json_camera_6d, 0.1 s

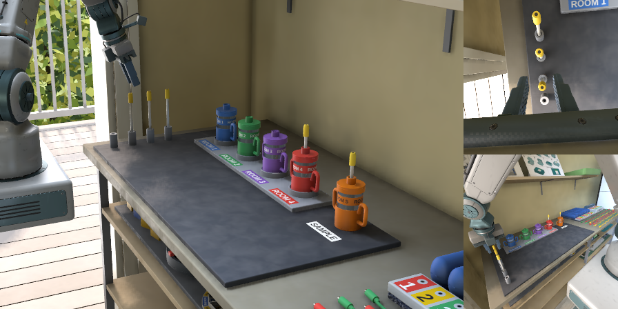R -276 -208 2002, 31 84 45, 44 29 -85, 32. Base. Camera 656, 0 -95 -33
{"arm": {"position": [-0.276, -0.208, 2.002], "rotation": [0.843, -0.461, 0.276, 0.438, 0.293, -0.850], "gripper": 0.032}, "base": [0.000, 0.000, 0.000]}

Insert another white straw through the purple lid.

{"arm": {"position": [-0.276, -0.203, 2.004], "rotation": [0.843, -0.461, 0.276, 0.439, 0.293, -0.849], "gripper": 0.032}, "base": [0.000, 0.000, 0.000]}
